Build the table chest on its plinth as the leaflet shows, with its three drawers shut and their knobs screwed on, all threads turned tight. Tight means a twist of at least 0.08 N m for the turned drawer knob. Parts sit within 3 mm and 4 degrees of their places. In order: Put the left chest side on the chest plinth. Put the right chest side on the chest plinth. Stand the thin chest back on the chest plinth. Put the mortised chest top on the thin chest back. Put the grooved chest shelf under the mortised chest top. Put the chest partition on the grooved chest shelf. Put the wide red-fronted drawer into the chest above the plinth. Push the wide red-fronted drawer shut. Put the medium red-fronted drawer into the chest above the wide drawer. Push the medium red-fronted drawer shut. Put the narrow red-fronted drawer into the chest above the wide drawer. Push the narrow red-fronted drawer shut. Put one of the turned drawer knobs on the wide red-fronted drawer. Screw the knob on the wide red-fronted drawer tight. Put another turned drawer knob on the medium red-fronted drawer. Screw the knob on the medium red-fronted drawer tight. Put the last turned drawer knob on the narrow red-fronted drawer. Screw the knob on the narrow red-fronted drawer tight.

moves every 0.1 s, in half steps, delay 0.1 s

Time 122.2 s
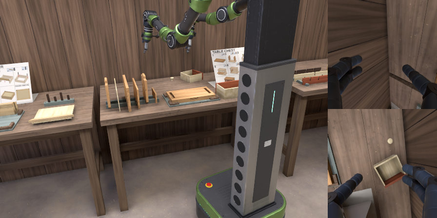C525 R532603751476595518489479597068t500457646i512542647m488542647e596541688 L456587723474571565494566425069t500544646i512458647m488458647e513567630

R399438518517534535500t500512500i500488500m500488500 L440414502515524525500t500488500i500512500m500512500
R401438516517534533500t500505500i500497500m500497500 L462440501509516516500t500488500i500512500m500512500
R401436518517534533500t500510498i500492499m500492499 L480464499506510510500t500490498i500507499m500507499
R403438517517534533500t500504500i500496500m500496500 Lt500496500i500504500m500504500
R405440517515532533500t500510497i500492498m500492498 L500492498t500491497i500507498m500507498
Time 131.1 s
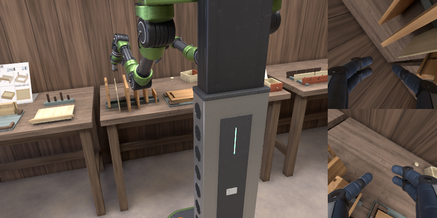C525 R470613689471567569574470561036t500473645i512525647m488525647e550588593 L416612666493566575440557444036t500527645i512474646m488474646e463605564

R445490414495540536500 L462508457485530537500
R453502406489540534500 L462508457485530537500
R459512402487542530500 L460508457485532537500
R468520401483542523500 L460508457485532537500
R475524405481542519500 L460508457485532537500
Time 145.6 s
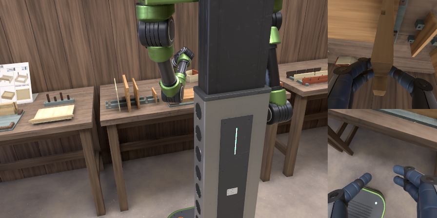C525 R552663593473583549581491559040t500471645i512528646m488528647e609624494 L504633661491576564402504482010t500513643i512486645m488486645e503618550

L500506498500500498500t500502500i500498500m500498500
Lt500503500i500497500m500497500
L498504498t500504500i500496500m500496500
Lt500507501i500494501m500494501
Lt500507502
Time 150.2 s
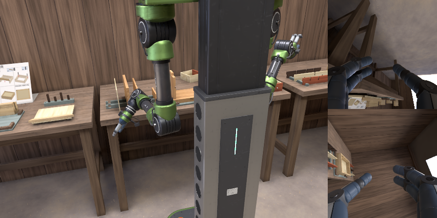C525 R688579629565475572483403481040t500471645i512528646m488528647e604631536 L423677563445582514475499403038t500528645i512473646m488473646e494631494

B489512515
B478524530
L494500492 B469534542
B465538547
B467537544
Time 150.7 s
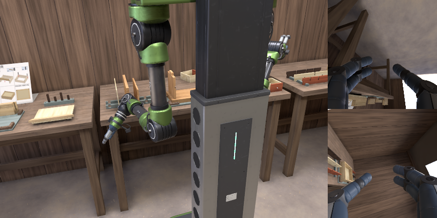C525 R663579629557474578485403479040t500471645i512528646m488528647e589631527 L407677535444582507486499401038t500528645i512473646m488473646e486631474

B474529534
B485516519
hold
hold
hold
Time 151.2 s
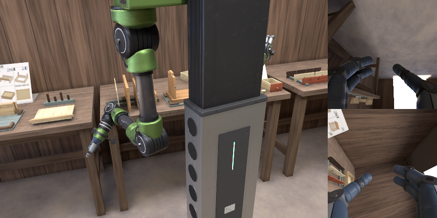C525 R649580628552475582486403479040t500471645i512528646m488528647e582631522 L400677517443582504492500400038t500528645i512473646m488473646e481631461

hold
hold
hold
hold
hold
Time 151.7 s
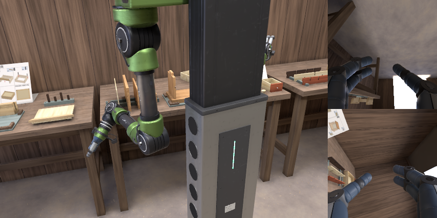C525 R648579627551474582486403479040t500471645i512528646m488528647e582631522 L399677517443582504492500400038t500528645i512473646m488473646e481631461

hold
hold
hold
hold
R500500496 L500502498
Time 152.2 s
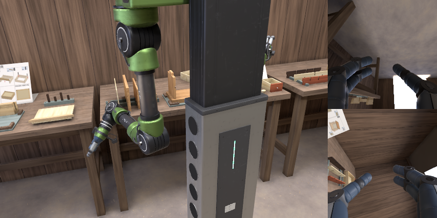C525 R648579628551475582486403479040t500471645i512528646m488528647e582631522 L399677517443582504492499400038t500528645i512473646m488473646e481631461

R500510498e500510500 L500510498e500510500
R500522498e500522500 L500522498e500522500
R500534498e500538500 L500536498e500538500
R500546498e500548500 L500548498e500548500
R500558498e498554496 L500560498e500554500
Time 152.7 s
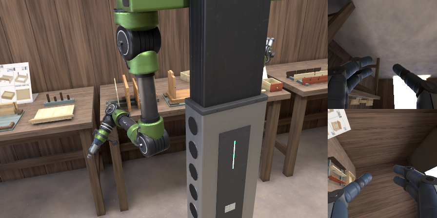C525 R648584628551475582486403479040t500471645i512528646m488528647e582635521 L399682517443582504492499400038t500528645i512473646m488473646e481635462

R500566498e496558494 L500566498e500556500
R500568496e496558494 L500566498e500558500
R500564496e498560496 L500564498e500560500
R500560496e500560498 L500560498e500560500
R500558498e500560500 L500560498e500560500
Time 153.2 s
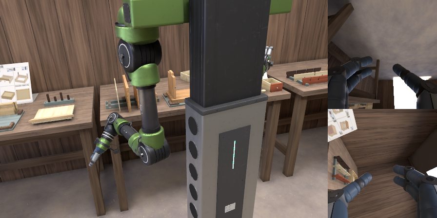C525 R648597628551475582486403479040t500471645i512528646m488528647e581646520 L399694517443582504492499400038t500528645i512473646m488473646e481646462

R500556498e502560502 L500556498e500560500
R500556498e500560502 L500558498e500560500
R500558498e500560500 L500560498e500560500
R500556498e500560500 L500558498e500560500
R500558498e500560500 L500558500e500560500
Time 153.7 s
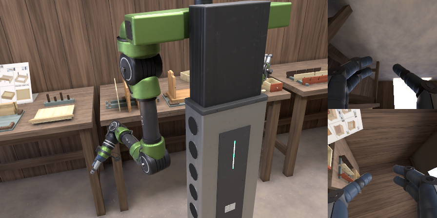C525 R648608628551475582486403479040t500471645i512528646m488528647e581657521 L399706517443582504492499400038t500528645i512473646m488473646e481657461

R500558498e500560500 L500558500e500560500
R500558496e500560500 L500560500e500560500
R500558496e500560500 L500558498e500560500
R500560496e500560500 L500560498e500560500
R500558498e500560500 L500560498e500560500
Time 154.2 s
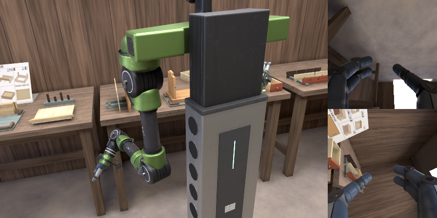C525 R648619628551475582486403479040t500471645i512528646m488528647e581669520 L399717517443582504492499400038t500528645i512473646m488473646e481669462

R500558498e500560500 L500558498e500560500
R500558498e500560500 L500558498e500560500
R500556498e500560502 L500558498e500560500
R500552498e502560504 L500554498e500560500
R500542498e506558508 L500544498e500558500
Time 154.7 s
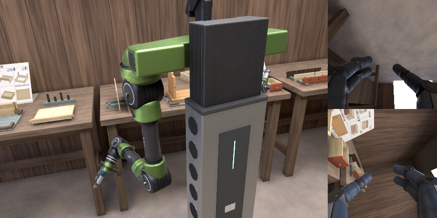C525 R648631628551475582486403479040t500471645i512528646m488528647e581680521 L399728517443582504492499400038t500528645i512473646m488473646e481680462

R500530498e506544508 L500530498e500544500
L500518498
hold
hold
hold
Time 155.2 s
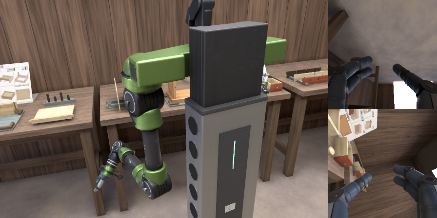C525 R648634628551475582486403479040t500471645i512528646m488528647e582686522 L399732517443582504492499400038t500528645i512473646m488473646e481686461

hold
L500500500
hold
R500500498
R500506498e500506500 L500506498e500506500
R500516498e500516500 L500516498e500516500
R500528498e500530500 L500528498e500530500
R500542498e500544500 L500542498e500544500
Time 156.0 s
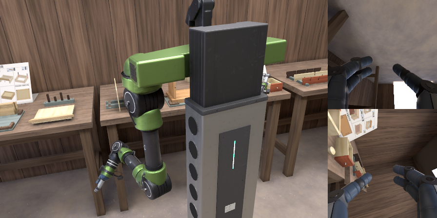C525 R648636628551475582486403479040t500471645i512528646m488528647e582687522 L399734517443582504492499400038t500528645i512473646m488473646e481687462

R500554498e498554498 L500554500e500554500
R500566496e496560494 L500566500e500558500
R500570496e494560492 L500572500e500560500
R500568498e496560494 L500568498e500560500
R500562498e498560498 L500564498e500560500
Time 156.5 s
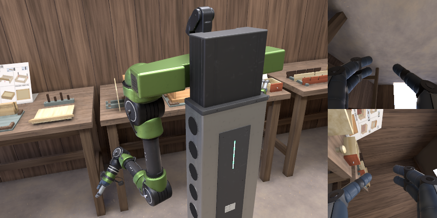C525 R648647628551475582486403479040t500471645i512528646m488528647e581698521 L399745517443582504492499400038t500528645i512473646m488473646e481698462

R500560498e500560500 L500560498e500560500
R500560498e500560500 L500562498e500560500
R500558498e500560500 L500558498e500560500
R500558498e500560500 L500560500e500560500
R500556498e502560502 L500556500e500560500
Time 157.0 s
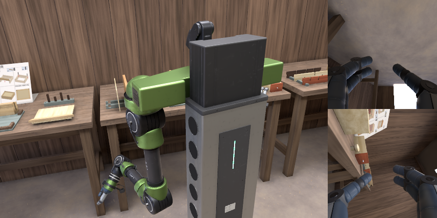C525 R648659628551475582486403479040t500471645i512528646m488528647e581710520 L399757517443582504492499400038t500528645i512473646m488473646e481709462

R500556498e502560502 L500558500e500560500
R500558498e500560502 L500558500e500560500
R500558498e500560500 L500560498e500560500
R500558498e500560500 L500560498e500560500
R500560498e500560500 L500560498e500560500
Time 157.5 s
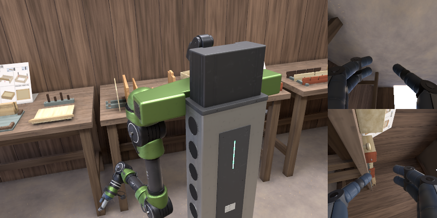C525 R648670628551475582486403479040t500471645i512528646m488528647e581721521 L399768517443582504492499400038t500528645i512473646m488473646e481721462

R500558498e500560500 L500558498e500560500
R500558498e500560500 L500560500e500560500
R500558498e500560500 L500558500e500560500
R500558498e500560500 L500560500e500560500
R500554498e502560502 L500556500e500560500
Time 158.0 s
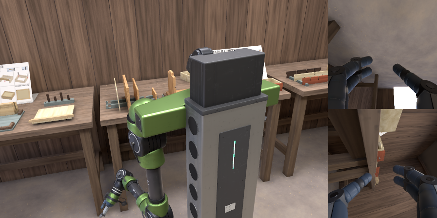C525 R648682628551475582486403479040t500471645i512528646m488528647e581732521 L399780517443582504492499400038t500528645i512473646m488473646e481732462

R500546498e504558508 L500548498e500560500
R500534498e506548508 L500536498e500550500
R500520498
hold
hold
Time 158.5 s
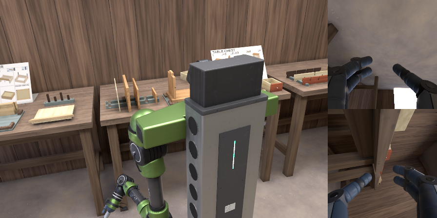C525 R648689628551475582486403479040t500471645i512528646m488528647e582741522 L399787517443582504492499400038t500528645i512473646m488473646e481741462

hold
L497514482500492498500
L493526462500484498500
L488544434500472496500
L485556411500462494500
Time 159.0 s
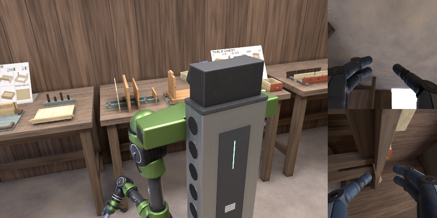C525 R648689628551475582486403479040t500471645i512528646m488528647e582741522 L398790513444583500499499400038t500528645i512473646m488473646e482741461

L486562395500456492500
L490564388500452492500
L496562384500450492500
L502560382500448494500
L510556382500448494500
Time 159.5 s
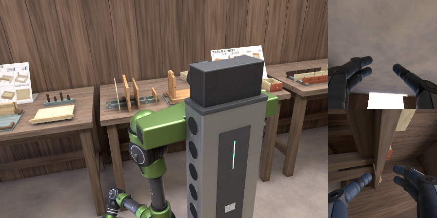C525 R648689628551475582486403479040t500471645i512528646m488528647e582741522 L397802492451586484529499404038t500528645i512473646m488473646e484740463

L516552385500448494500
L522548387500450494500
L526546389500450496500
L532542391500450496500
L536540393500448498500
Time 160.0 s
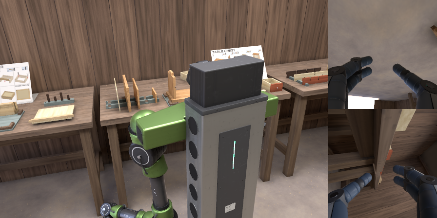C525 R648689628551475582486403479040t500471645i512528646m488528647e582741522 L400812470461587470559498419038t500528645i512473646m488473646e487740465

L540536395500448498500
L542534397500448498500
L546532400500448500500
L548530402498450500500
L551530404498450500500
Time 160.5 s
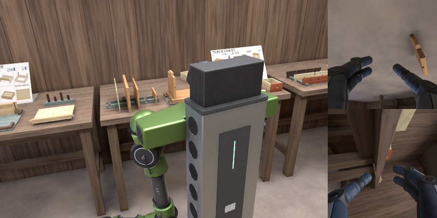C525 R648689628551475582486403479040t500471645i512528646m488528647e582741522 L409818450474588459582498443038t500528645i512473646m488473646e488740468

L551528406498450502500
L553526408498448502500
L555524410498448502500
L555524414498450502500
L551522420498454502500
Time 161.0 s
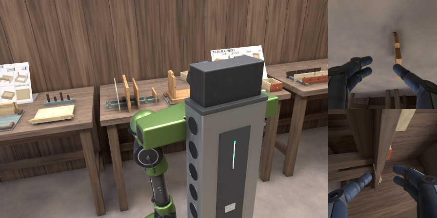C525 R648689628551475582486403479040t500471645i512528646m488528647e582741522 L419824432488587452596499474038t500528645i512473646m488473646e487740472

L542520433498462502500
L534514449498470502500
L523510469500480502500
hold
hold
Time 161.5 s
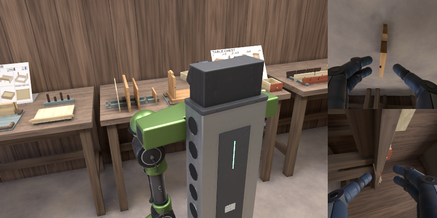C525 R648689628551475582486403479040t500471645i512528646m488528647e582741522 L425826422496587450600500493038t500528645i512473646m488473646e484741473

hold
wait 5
L498502502
hold
hold
L500500500
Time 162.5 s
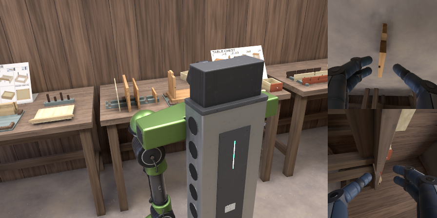C525 R648689628551475582486403479040t500471645i512528646m488528647e582741522 L425827422496587450600500493038t500528645i512473646m488473646e484741473

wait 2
L500522492498500500500
L501544486t500496500i500504500m500504500
L499564480t500496499i500503499m500503499
L501572480t500486496i500510498m500511498
L501576482t500497500i500502500m500502500
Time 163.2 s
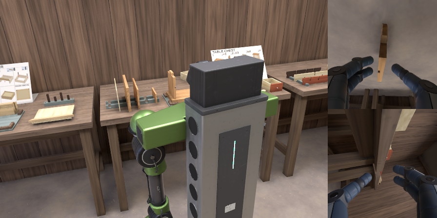C525 R648689628551475582486403479040t500471645i512528646m488528647e582741522 L425834420497586449600500493029t500523644i512477646m488477646e479741472

L501578482t500488496i500509498m500510498
L499580482t500505502i500497501m500497501
L499578482i500497501
L499572486
L498564488t500498501i500502501m500503501
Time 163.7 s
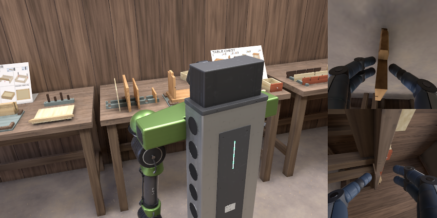C525 R648689628551475582486403479040t500471645i512528646m488528647e582741522 L425849417497586449600500493028t500523645i512478646m488478646e467741467

L500544490m500504501
L500526494i500504500
Lt500496500i500505500m500505500
Lt500496500i500505500m500506500
Lt500496500i500505500m500506499
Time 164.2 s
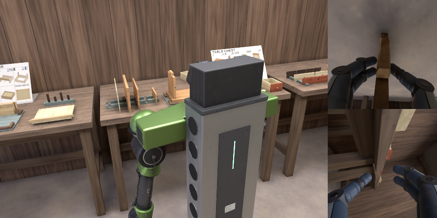C525 R648689628551475582486403479040t500471645i512528646m488528647e582741522 L425855415496586449600500493017t500517645i512483647m488484647e459740464

Lt500496500i500505500m500506500
Lt500501500i500505500m500501499
Lt500495498i500504498m500505498
Lt500482492i500512495m500514494
Lt500471484i500520490m500522490
L500500500t500469482i500523489m500524488
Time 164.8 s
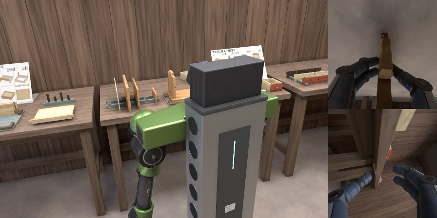C525 R648689628551475582486403479040t500471645i512528646m488528647e582741522 L425855415496586450600500493011t500515645i512487646m488487646e459740464

Lt500471483i500523488m500525487
Li500524488
hold
L500496500
L500484502
L500466504
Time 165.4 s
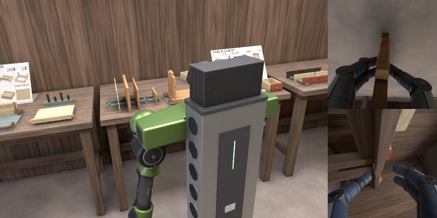C525 R648689628551475582486403479040t500471645i512528646m488528647e582741522 L425855415496586450600500493009t500513644i512487646m488487646e460740465

L500436504
L498410508
L491392524500502504500
L480388545502502508500
L465402575503504516500
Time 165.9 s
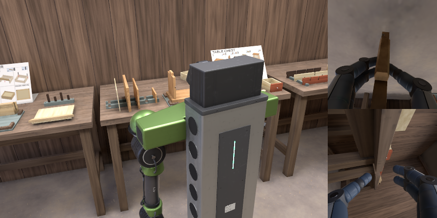C525 R648689628551475582486403479040t500471645i512528646m488528647e582741522 L424839419495587450600502493009t500513644i512487646m488487646e475741471

L452420598505506522500
L444434614505506526500
L440442622507508528500
L440442624509508528500
L442442624509508528500t500473485
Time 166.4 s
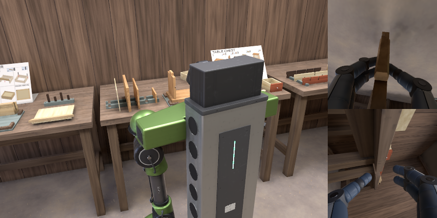C525 R648689628551475582486403479040t500471645i512528646m488528647e582741522 L413826439480586454598517489009t500513644i512487646m488487646e487741471

L444440624511508528500
L445438626511508528500
L449436626511508528500
L451434626513508528500
L453434626513508526500
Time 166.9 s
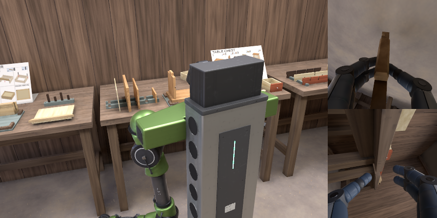C525 R648690628551475582486403479040t500471645i512528646m488528647e582741522 L403814463462584461592536486009t500513644i512487646m488487646e489740467

L457432627515508527500
L459430627515508527500
L465428627515508527500
L469426627515508527500
L473424627517508527500
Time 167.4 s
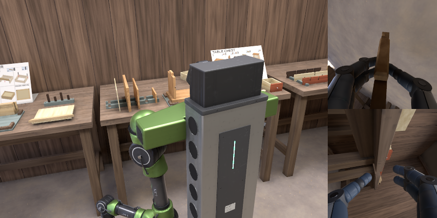C525 R648690628551475582486403479040t500471645i512528646m488528647e582741522 L396800487446579471584552486009t500513644i512487646m488487646e486740464

L478420625519508527500
L481418625519508527500
L488416624521510525500
L492414622521510525500
L498410620523512525500
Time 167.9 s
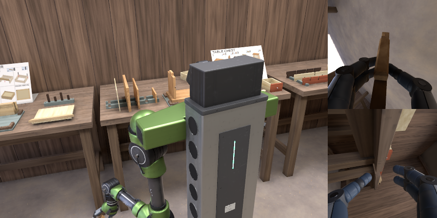C525 R648690628551475582486403479040t500471645i512528646m488528647e582741522 L392785511432572484573567489009t500513644i512487646m488487646e481741465

L504408616523512523500
L510404614525512523500
L514402611525512523500
L518402607525512523500
L518406599525514521500
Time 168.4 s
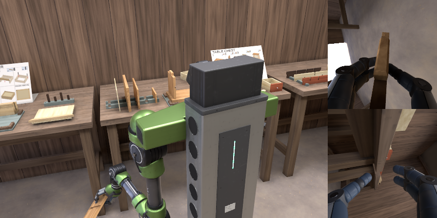C525 R648690628551475582486403479040t500471645i512528646m488528647e582741522 L393767533421562500562579495009t500513644i512487646m488487646e476741468

L517420583521512517500
L514438561518510513500
L509458538
hold
hold
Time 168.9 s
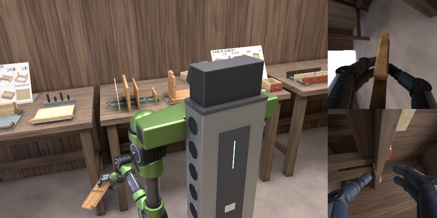C525 R648690628551475582486403479040t500471645i512528646m488528647e582741522 L395755546417555511555584501009t500513644i512487646m488487646e474741471

hold
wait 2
R500496498 L502496498t500473486i500525487m500526487
R500490498e500492500 L502490498e500492500
R500478498e500480500 L500478500e500480500
R500464498e500464500 L500464500e500464500
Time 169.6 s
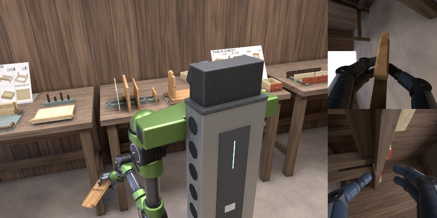C525 R648688628551475582486403479040t500471645i512528646m488528647e582740522 L396754546417554511555584501009t500514644i512487646m488487646e474740471

R500450498e500452500 L500450500e500452500
R500438498e502444504 L500438498e500444502
R502430498e504440508 L500430498e498442504
R502428500e506440508 L500428498e498440504
R500432500e504440506 L500432498e498440502
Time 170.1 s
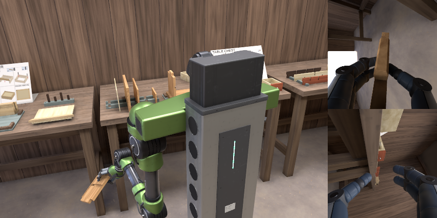C525 R648677628551475582486403479040t500471645i512528646m488528647e582730522 L396743546417554511555584501009t500514644i512487646m488487646e474731472

R500436500e502440502 L500436500e500440502
R500438498e500440500 L500438500e500440500
R500438498e500440500 L500436500e500440500
R500440498e500440498 L500438498e500440500
R500440498e500440500 L500438498e500440500
